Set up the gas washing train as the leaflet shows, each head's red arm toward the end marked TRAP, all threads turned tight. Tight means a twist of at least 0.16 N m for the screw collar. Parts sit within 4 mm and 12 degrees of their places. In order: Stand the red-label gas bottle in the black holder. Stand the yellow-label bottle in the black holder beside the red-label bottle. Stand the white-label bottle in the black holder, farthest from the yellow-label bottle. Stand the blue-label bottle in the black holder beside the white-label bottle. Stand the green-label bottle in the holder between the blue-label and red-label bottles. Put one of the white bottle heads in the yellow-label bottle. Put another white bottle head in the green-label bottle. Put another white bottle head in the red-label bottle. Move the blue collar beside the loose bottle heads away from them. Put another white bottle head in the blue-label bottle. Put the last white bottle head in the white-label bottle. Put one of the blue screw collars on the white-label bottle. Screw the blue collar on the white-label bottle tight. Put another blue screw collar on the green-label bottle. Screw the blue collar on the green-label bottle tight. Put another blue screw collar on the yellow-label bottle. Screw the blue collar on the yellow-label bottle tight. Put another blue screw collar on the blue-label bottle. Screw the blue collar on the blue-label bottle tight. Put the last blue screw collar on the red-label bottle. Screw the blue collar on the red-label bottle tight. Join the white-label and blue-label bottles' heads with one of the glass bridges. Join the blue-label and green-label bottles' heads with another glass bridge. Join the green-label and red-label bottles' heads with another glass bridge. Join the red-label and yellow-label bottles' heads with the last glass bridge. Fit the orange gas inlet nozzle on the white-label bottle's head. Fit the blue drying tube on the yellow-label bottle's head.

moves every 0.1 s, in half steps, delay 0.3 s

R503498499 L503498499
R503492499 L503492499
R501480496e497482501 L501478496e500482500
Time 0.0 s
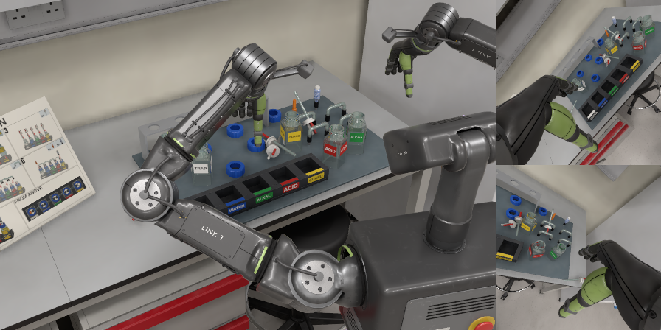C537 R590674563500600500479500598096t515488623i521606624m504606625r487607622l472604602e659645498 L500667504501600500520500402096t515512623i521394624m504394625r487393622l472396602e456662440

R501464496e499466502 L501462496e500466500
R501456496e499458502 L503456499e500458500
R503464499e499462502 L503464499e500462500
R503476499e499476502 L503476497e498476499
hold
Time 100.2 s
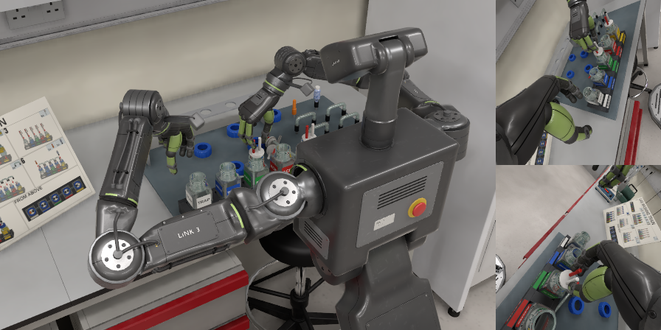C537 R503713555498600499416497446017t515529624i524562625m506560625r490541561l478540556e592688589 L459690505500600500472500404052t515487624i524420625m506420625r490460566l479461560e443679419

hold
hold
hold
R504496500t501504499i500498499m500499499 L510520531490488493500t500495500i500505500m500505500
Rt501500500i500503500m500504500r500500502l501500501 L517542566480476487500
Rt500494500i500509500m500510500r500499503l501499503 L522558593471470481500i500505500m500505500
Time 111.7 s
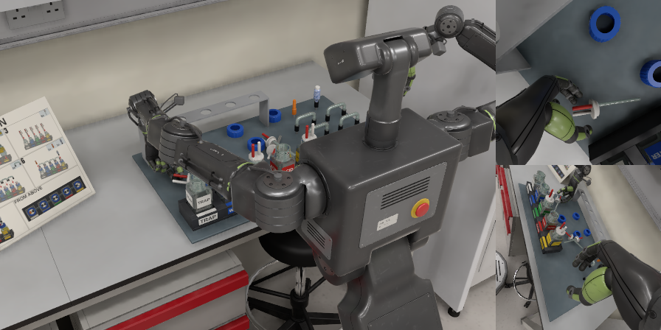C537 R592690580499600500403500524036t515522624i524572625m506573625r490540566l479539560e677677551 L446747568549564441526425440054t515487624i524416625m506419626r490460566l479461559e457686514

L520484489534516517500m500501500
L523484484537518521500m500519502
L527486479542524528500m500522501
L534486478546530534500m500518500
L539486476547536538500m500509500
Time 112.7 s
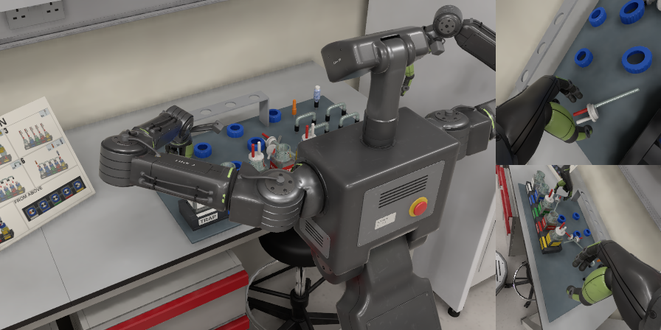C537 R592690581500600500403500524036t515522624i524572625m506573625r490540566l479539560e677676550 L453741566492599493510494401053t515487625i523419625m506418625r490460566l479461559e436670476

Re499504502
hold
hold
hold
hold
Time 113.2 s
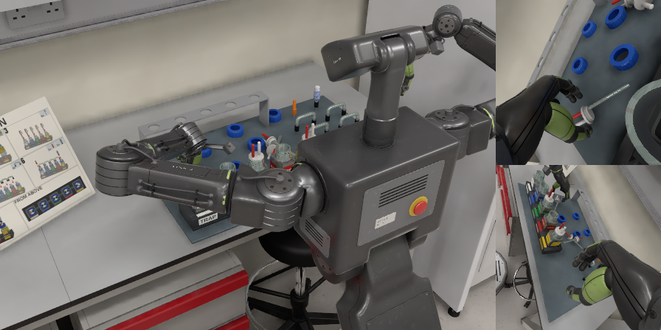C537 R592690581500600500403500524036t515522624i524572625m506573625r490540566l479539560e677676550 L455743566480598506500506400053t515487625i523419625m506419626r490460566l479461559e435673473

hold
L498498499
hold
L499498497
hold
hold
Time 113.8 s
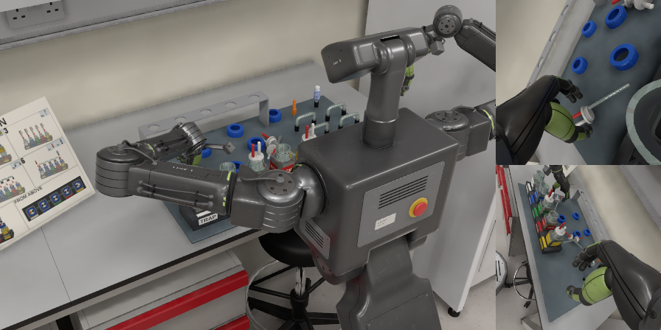C537 R592690581500600500403500524036t515522624i524572625m506573625r490540566l479539560e677677551 L455743565481598505500506400053t515487625i523419625m506419626r490460566l479461559e435673473

L498508499
L493522501499502502500
L492532503
L493534501498502499500
L494524499e501508507
Le501500503
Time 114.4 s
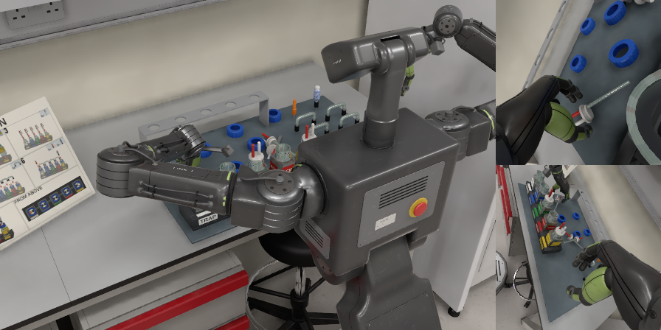C537 R592690581500600500403500524036t515522624i524572625m506573625r490540566l479539560e677677551 L454746566480598505499505400053t515487625i523419625m506419626r490460566l479461559e435674473

Re500500500 L499500497
hold
hold
hold
hold
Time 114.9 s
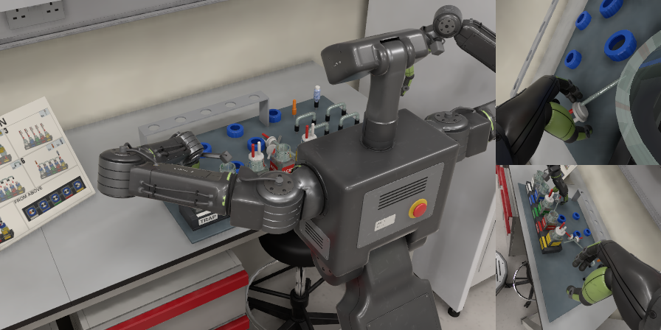C537 R592689581500600500403500524036t515522624i524572625m506573625r490540566l479539560e677678551 L453751566480598504499504400053t515487625i523419625m506419626r490460566l479461559e435676475

Rt500493500i500507500m500506500 Lt500496500i500505500m500505500
hold
Rm500505500 Li500505500m500505500
Rm500502500 Lt500496500i500505500m500505500
Lt500496500i500505500m500505500
Lt500496500i500505500m500505500
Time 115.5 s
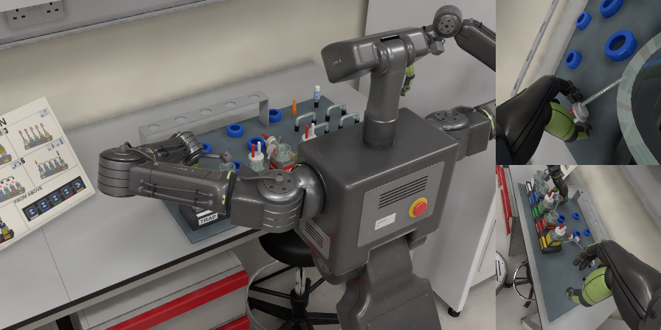C537 R592690581500600500403500524046t515517624i524577625m506577625r490540566l479539560e677677551 L453751566480598504499504400047t515484625i523423625m506422626r490460566l479461559e435675475

Lt500496500i500505500m500505500
Lt499495500i500505500m501501500
Lt499500500i500505500
Lt500496499i500501499m500502499
Lt502492498i500503499m500505498r500500498l500500498
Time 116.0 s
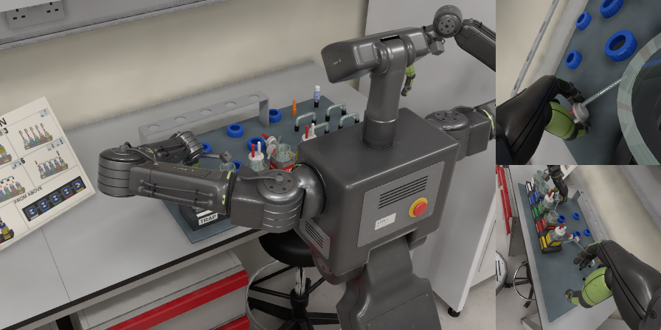C537 R592690581500600500403500524050t515515624i524579625m506579625r490540566l479539560e677677551 L453751566480598504499504400035t515480625i523430625m506429626r490460566l479461559e435675475

Lt502493498i500501499m500504499r500500497
L501490498t501494499i499504499l501500497
L503464499503496497500t501496499m500500501r500500497
L506440501506488492500t501495500i499505499r500500497l501499498
L518440504512468479500t500496500i500502500m500501500l500499498
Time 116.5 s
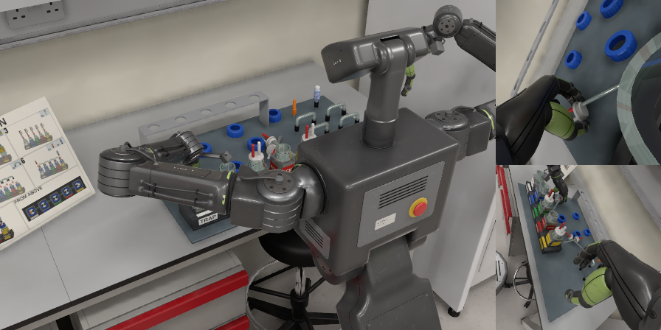C537 R592690581500600500403500524050t515515624i524579625m506579625r490540566l479539560e677677551 L453751566480598504499504400031t515477624i524430625m506432624r490460564l479461558e435675475

L530452507515450467500m500503499r500499498
L533460510515442461500t500495499i500503500r500499498l500499498
L535460511512440457500i499504499m500503499e500502509
L535460511509440454500t500494499i499504499m500503499r500499498l500499498e503494517
R493498497502496501500 L535460509503440453500t500495499
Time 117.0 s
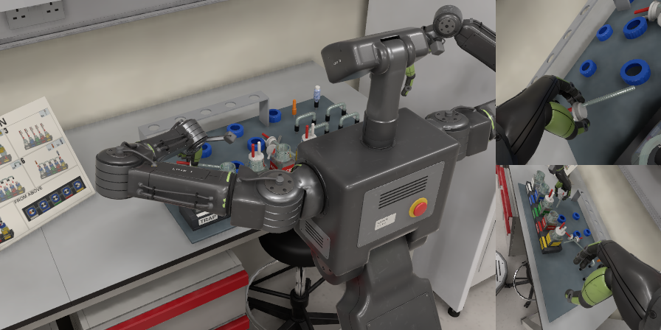C537 R592690580500600500403500524050t515515624i524579625m506579625r490540566l479539560e677677551 L458739568494599509522511403028t516475624i524432625m506433625r490460560l479460554e434674472

R464496488513476506500 L535460509498440451500t500496499i500502499m500502499
R432494481522456510500 L535460509496442450500i500502500
R410494476531442509500 L533462510492446448500m500501500l500500501
R399494475536436507500 L533464510489448447500e512486532
R398494474540434504500e419506584 L535462511484450447500
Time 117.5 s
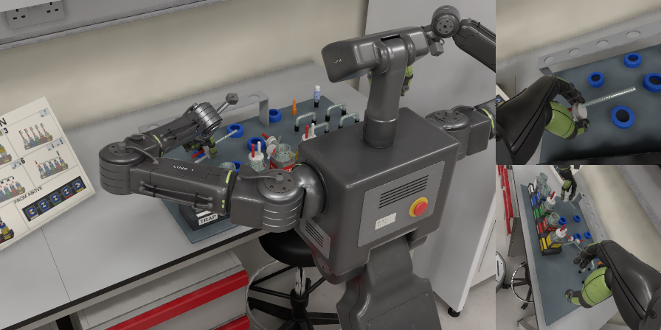C537 R589690580498600503401497517050t515515624i524579625m506579625r490540566l479539560e676677553 L469728571527594522573495432027t515475624i524432625m506434625r490458558l478459552e436674477

R400494473541436501500e406500583 L535460509480452445500i499503499
R400494473543438497500e393494579 L535460509477456444500m500502499
R400496473544440493500 L536464507473458442500t500495499
R400494473548442491500 L537464510471462441500t501494499i500504499m500503499l501500499
R398494473550444487500 L537464510469466441500t501493499r500499499
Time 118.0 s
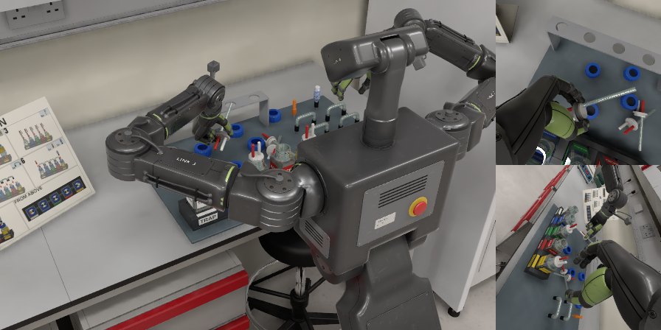C537 R562688575483594531409497458050t515515624i524579625m506579625r490540566l479539560e656678575 L479718575557575533582448476027t515475624i524432625m506433625r490458558l478459553e438671485

R398494474552446481500 L537464510466470439500
R399496475553448480500e360454515 L538464508464474438500i499505499m500503499r499499499l500500499
R399496475554452478500e366446497 L540464509461478439500t500493499m500504499r499499499
R408498481552460477500 L540464509461482439500
R427508496539472482500 L540468509462488442500
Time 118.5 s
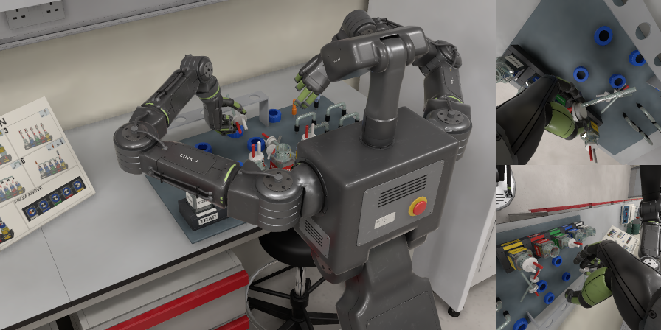C537 R533687570469577556446534423050t515515624i524579625m506579625r490540566l479539560e619672590 L490707579579546540541411520027t515475624i524432625m506434625r490457557l479459552e441673492

R450516513522484490500 L534472508469492451500
R476510514511492496500 L523482508482496472500
R498502505
L505498498501500498500t501493499i499504500m500502500
Lt501495499i499503500m500501500r500501500
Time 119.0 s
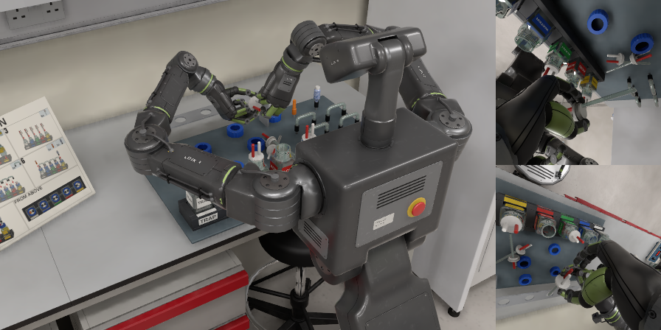C537 R510688568460558571480570432050t515515624i524579625m506579625r490540566l479539560e592663588 L500697582590514542487417554026t515475624i524433625m506434625r490457556l478458551e446680501

Lr500501501l500500501
Lm500502499
L503498499r500500501
R504500502 L505498498
L505498498
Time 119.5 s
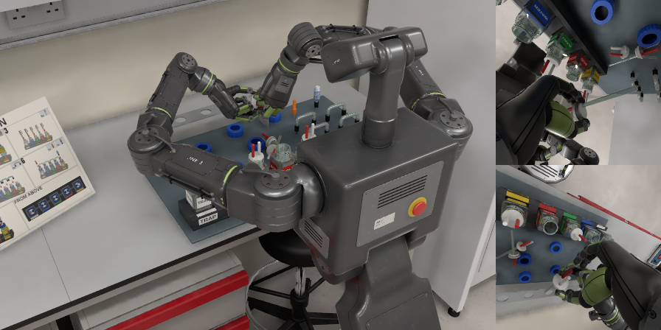C537 R509689569459557571481571432050t515515624i524579625m506579625r490540566l479539560e591663587 L501697582590511543483419556027t516475624i523432626m506434625r490458557l478459552e446681502

hold
hold
R497514497519512511500t500508500i500493500m500493500
R492532499538520519500t500513500i500488500m500488500
R489530510528514515500t500512500i500488500m500488500
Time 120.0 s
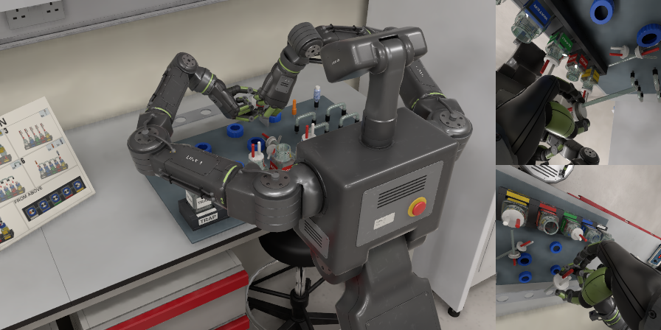C537 R509689570459557571481571432050t515515624i524579625m506579625r490540566l479539560e591663588 L502697582590511542483419556027t516475624i523432626m506434625r490458558l478459552e446681502

R487520525512506507500t500511500i500488500m500488500
R493512521t500507500
R501504507t501503499i499498499m500499499r500501499l500500499
Rr500500497l500500498
Rt501505498i499499499m500499499l501500497
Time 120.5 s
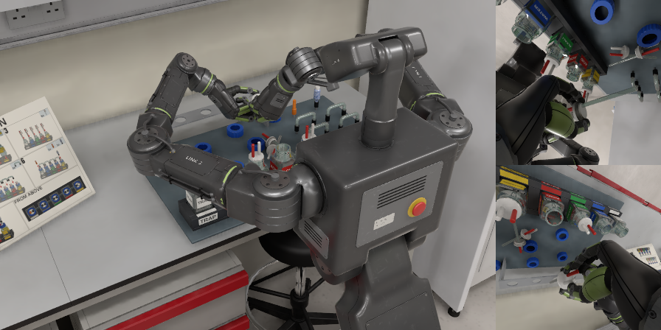C537 R507694573463539584468580449023t515528625i524566626m506566626r490540566l479539560e589664587 L501697582590511543483419556027t516475624i523432626m506434625r490458558l478458552e446681502

Rt500506499i500496500m500496500r500500497
R501498498l500501498
Rr500501498
Rl500501499
Rl500500499 Lt500496499i500503499m500501500
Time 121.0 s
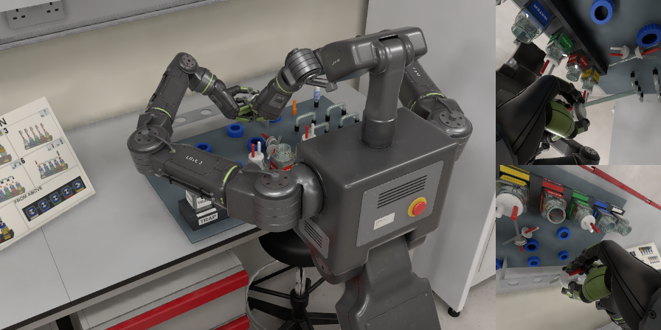C537 R506695574463538585467580449019t515530624i524563625m506563625r490540563l479539557e589665587 L502697582590511542483419556027t515475624i523432626m506434625r490458558l478459552e446681502

Lt500499500i500501500
Lt500501500i500499500m500499500
Lt500503500i499497500m500497500
Lt500505500i499495500m500495500
Lt500511500i499487499m500486500r500502503l500500502
Lt500509500i500487499m500485500r500501505l501502505
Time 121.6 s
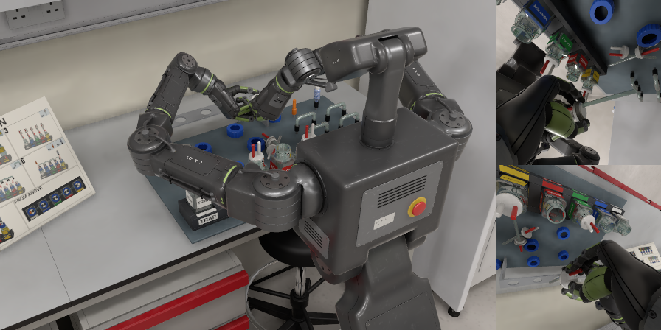C537 R506695574463538584467580449018t515529624i524562626m506562626r491541561l478540555e589665587 L501697582590511542483419556028t515475624i524431626m506433625r490458558l478458552e446681502

Li500491499l500501503
Li501499500m500498500r500500503l500500503
Li500503500m500502500r500500502l500500502
L497496497m500503500r500500502
L471494483501500503500i500502500r500500502
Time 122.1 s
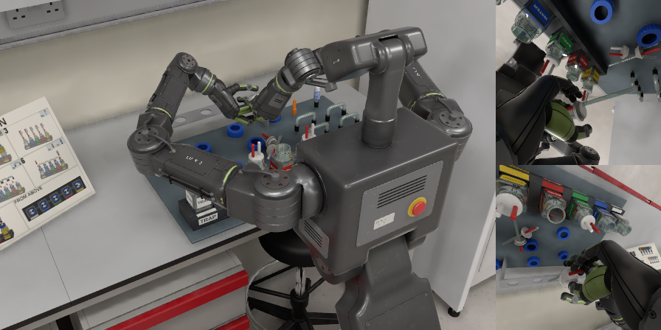C537 R506695574463539584467580449018t515530624i524562626m506562626r491541561l478540555e589665587 L501697582590511542483419556054t515486624i523417625m506417625r490459562l478460556e446681502

R503492499 L445490467506502507500l501500501e478488466
R502468496497502501500 L445488452519506526500
R504444495490504502500 L458488442534510546500r500501501l501501501
R513446490472510505500 L471488437544516554500
R520458489452518509500 L476486437546520560500
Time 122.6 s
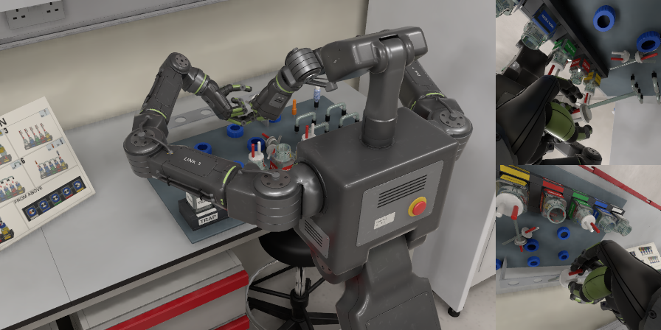C537 R506695574463539584467580449018t515530624i524562626m506562626r491541561l478540555e589665587 L495696579590512542486417555052t515487624i524420625m506420625r490459565l478460558e444680498

R524476491441524511500 L478486440546526560500
R525486493438526512500 L478486442544530559500
R523492493437530509500 L476488441540534557500
R521492492438534506500 L477488439538538558500e492484429
R522494490441538500500e520520504 L477488437537542556500
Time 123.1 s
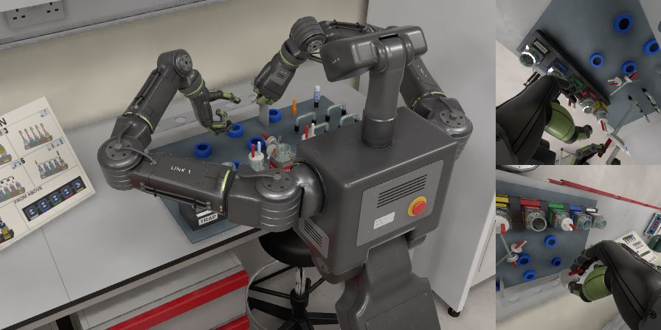C537 R510684571470563572456558431018t515530624i524562626m506562626r491541561l478540555e593663588 L485694562583540539537408517052t515487624i524420625m506420625r490460566l479461559e436672478

R522494490443540496500e524514504 L479488438533546554500
R522494490444542493500e518516504 L479488438531550553500
R523498493448542490500e518520504 L478490440527552552500
R519506496457536490500e516518503 L478490440524556550500
R515510496467526490500e514514502 L478490440520558548500
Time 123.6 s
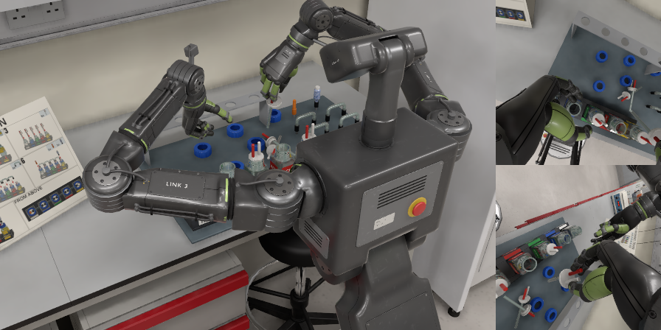C537 R516684568485593533430514430018t515530624i524562626m506562626r491541561l478540555e600670590 L478693545566569531575443466052t515487624i524420625m506420625r490460566l479461559e434670457

R511508496481514494500 L478490440517562547500
R505502498495506498500 L479490438513564545500
L480490441510566542500
L480492441506568540500
L478492440502570540500
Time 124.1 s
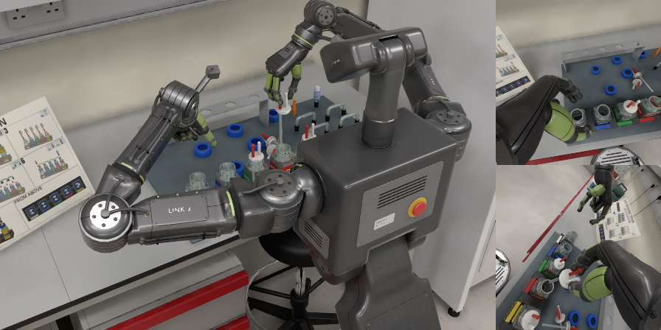C537 R520686565499600500413499451018t515530624i524562626m506562626r491541561l478540555e605674591 L470691529541589519560490420052t515487624i524420625m506420625r490460566l479461559e437675434

L478492440496570538500
L480492445494566534500
L483494453492558529500
L491496472495536517500
L499498488498514505500
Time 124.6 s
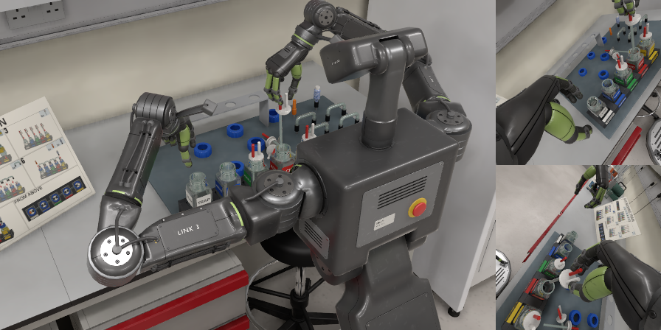C537 R520686565499600500413500451018t515530624i524562626m506562626r491541561l478540555e605674591 L463690511513599506501506400052t515487624i524420625m506420625r490460566l479461559e443678419

L503498497
hold
hold
hold
R504498500
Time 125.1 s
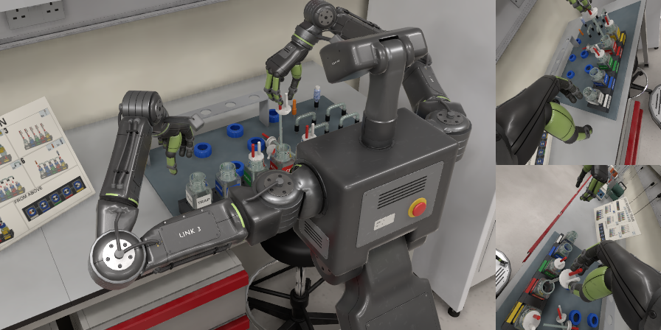C537 R520686565500600500413500451018t515530624i524562626m506562626r491541561l478540555e605674591 L459690505500600501472501404052t515487624i524420625m506420625r490460566l479461559e444678418

L504498500
R505498498
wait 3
R510516502502496505500
R516536503505494509500
R514554504 L504496500
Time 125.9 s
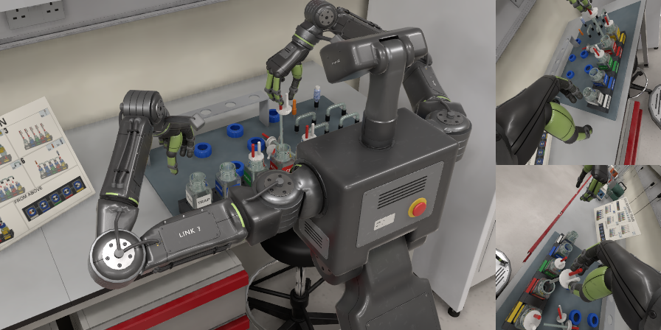C537 R520686565499600500413500451018t515530624i524562626m506562626r491541561l478540555e605674591 L460690505500600500472500404052t515487624i524420625m506420625r490460566l479461559e443678418

R506564501501498503500
R501572498
R497572497
R499562497
R502548496
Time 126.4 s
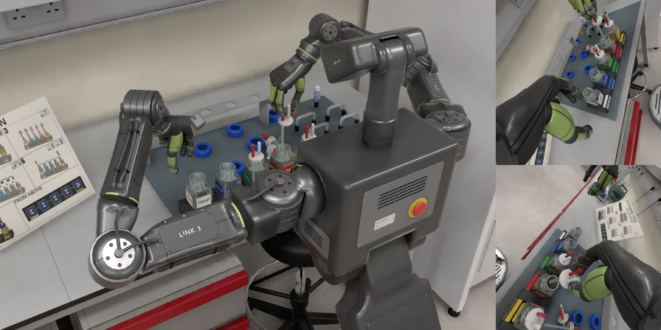C537 R522697566495600502414497449018t515530624i524562626m506562626r491541561l478540555e610682591 L460689505500600500472500404052t515487624i524420625m506420625r490460566l479461559e443678418

R503526497
hold
hold
hold
hold
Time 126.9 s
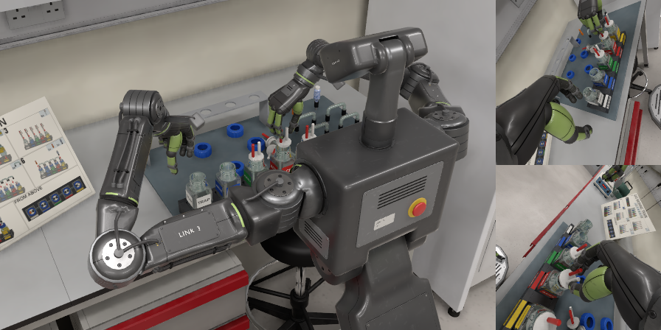C537 R521712565495600502414497448018t515530624i524562626m506562626r491541561l478540555e612691590 L460689505500600500472500404052t515487624i524420625m506420625r490460566l479461559e443678418

R500504500500502500500
R499512502
R500518500500502500500
R503516499
R504510500
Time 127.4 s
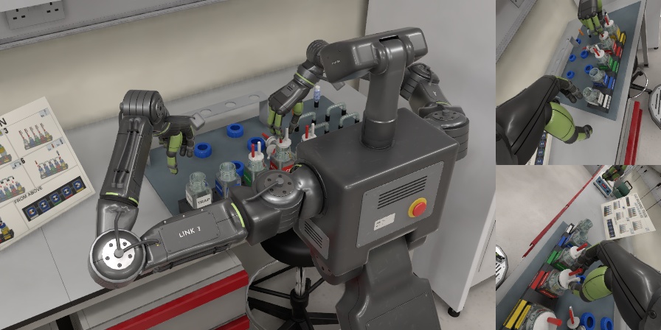C537 R521713565495600502414497449018t515530624i524562626m506562626r491541561l478540555e612691590 L460689505500600500472500404052t515487624i524420625m506420625r490460566l479461559e443678418

hold
hold
hold
Rt501504499i499499499m500499499 L515512531501496498500t500512500i500488500m500488500
R503496499t501499500i499504500m500503500r499500502l500500502 L528528565500490496500t500514500i500486500m500486500
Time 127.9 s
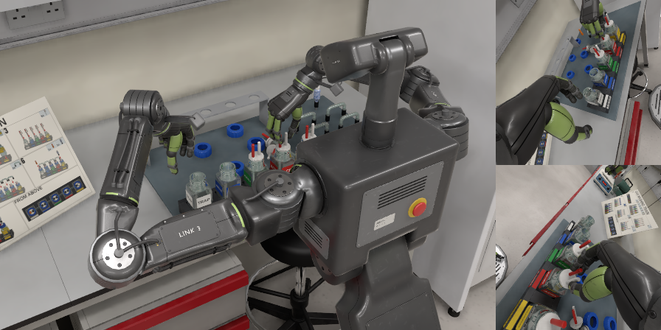C537 R521716566495600502414497450018t515530624i524562626m506562626r491541561l478540555e613693590 L460689505500600500472500404052t515487624i524420625m506420625r490460566l479461559e443678418

Rt500493500i500508500m500508500r500499503l500499504 L536540592501486494500
R502492501t500492500i500509500m500509500r500499503 L541546606502484495500
R503466499t500493500i500507500r500500502l500500502 L543550611502484495500e469490594
R510436498499502502500i500503500r500500502 L544550609503484493500
R542430503498512499500l501500501e530460502 L544548609503484493500
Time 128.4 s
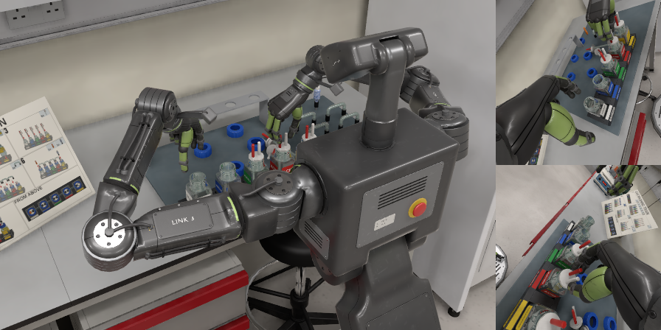C537 R521716566496600503414497450027t515526624i524568625m506568626r490540564l478539558e613693590 L465696520504600500480501402078t515500624i524407625m506406625r490460566l479461559e439677428

R579440513498524499500e577466495 L544548609503484493500
R607456521498532499500e608474482 L547548611503484493500
R618468524496536498500 L547548611503484493500
R621476523496538498500 L543548611501484494500
R621478523496538498500 L540550612501484494500
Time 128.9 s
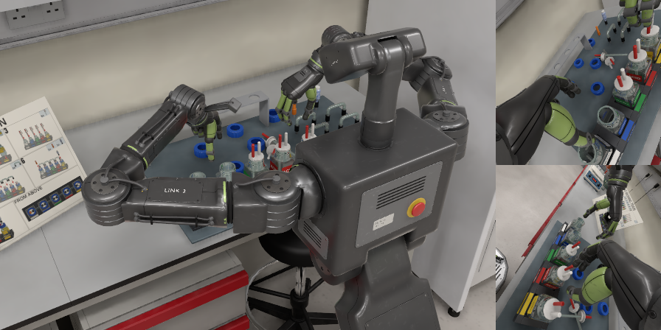C537 R532701568496600502408497461036t515521624i524572625m506572626r490540566l479539560e620685590 L476710551511599502495503400080t515501624i524406625m506406625r490460566l479461559e433676457

R619476522497536497500 L540548612503484493500
R617476521497536497500 L539550609501482492500e545522605
R617476521497538497500 L539550609501482492500
R617476523499538497500 L539548609501484494500
R601478519499532497500 L539548609501484494500
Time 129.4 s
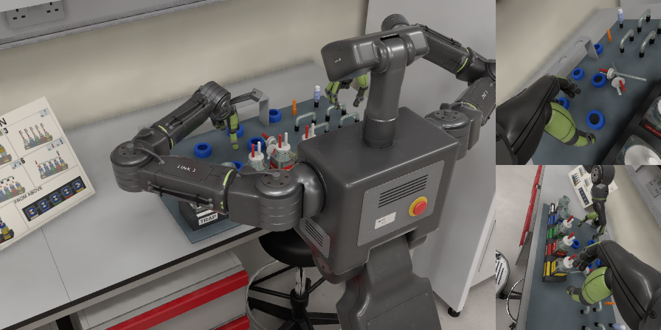C537 R565695575498600501400498495036t515521624i524572625m506572626r490540566l479539560e654681576 L487724582518598504509502400080t515501624i524406625m506406625r490460566l479461559e439681488

R579482513499524497500 L536550606501484492500
R542490508499514497500 L524558574502488495500
L511562540e539530530
L500540515503496499500
hold
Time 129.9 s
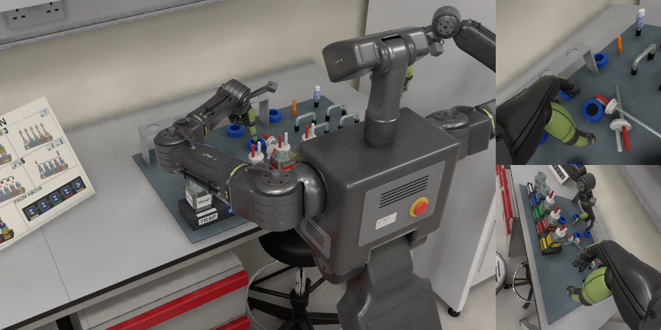C537 R592690581499600500403499524036t515521624i524572625m506572626r490540566l479539560e676677551 L498739611525597505523499403080t515501624i524406625m506406625r490460566l479461559e457689513

R500496496
hold
hold
hold
R496498498 L497498497
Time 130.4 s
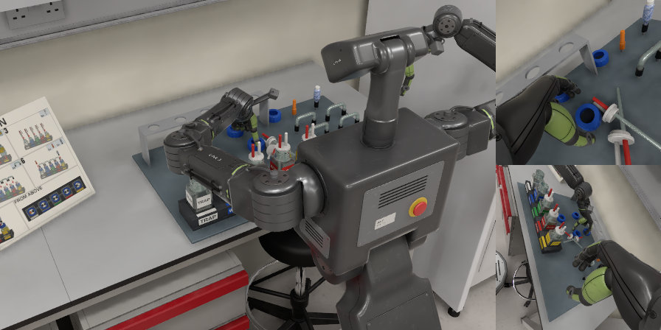C537 R592690581500600500403500525036t515521624i524572625m506572626r490540566l479539560e677677551 L499746614525597506525500403080t515501624i524406625m506406625r490460566l479461559e461693517

R493498497 L495498496
hold
hold
hold
L504510495t500494500i500506500m500505500
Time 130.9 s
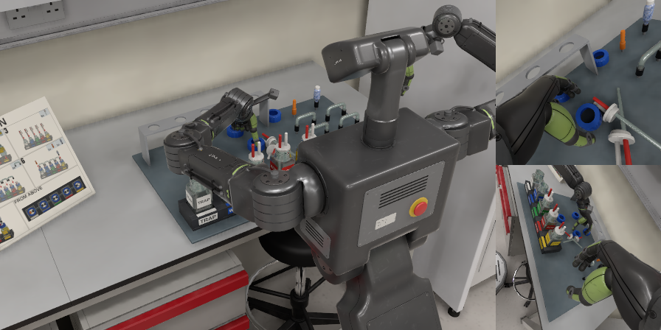C537 R592690581500600500403500525036t515521624i524572625m506572625r490540566l479539560e677677551 L498746614525597506525500403080t515501624i524406625m506406625r490460566l479461559e461693517

L508524492
L508532492t500494500i500506500m500505500
L508528497t500494500i500506500m500505500
L505516498t500495500i500506500m500505500
Lt500495500i500506500m500505500
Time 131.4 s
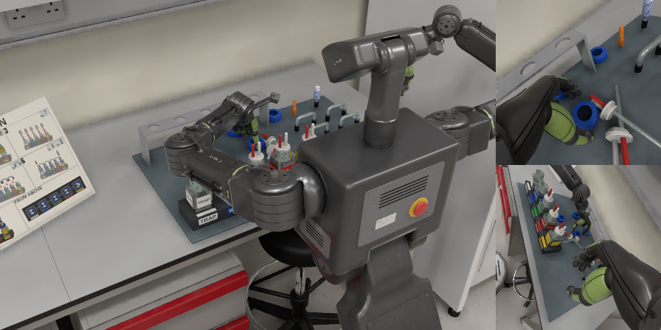C537 R592690581500600500403500525036t515521624i524572625m506572626r490540566l479539560e676677551 L500749614525597506525500403070t515496624i524411625m506410625r490460566l479461559e462695517

Lt500495500i500505500m500505500
Lt500495500i500505500m500505500
Lt500496500i500505500m500505500
Lt500496500i500505500m500505500
Lt500501500i500499500m500505500
